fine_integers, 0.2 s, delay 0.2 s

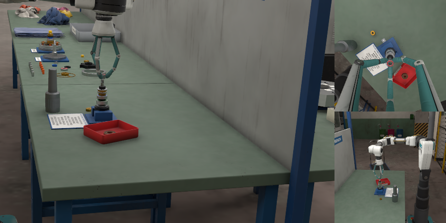R 459 -8 174, 0 0 -100, 41 -91 0, 17, tips 0 -15 199, 13 7 199, -13 7 199. Base. Camera -57 -1966 610, 36 89 -27, 93 -36 5
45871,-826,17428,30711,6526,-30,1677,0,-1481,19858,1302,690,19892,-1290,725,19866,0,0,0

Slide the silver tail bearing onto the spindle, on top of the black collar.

45879,-848,14654,30718,6523,-35,111,0,144,19265,-832,-556,18946,864,-524,18964,-1,-12,3
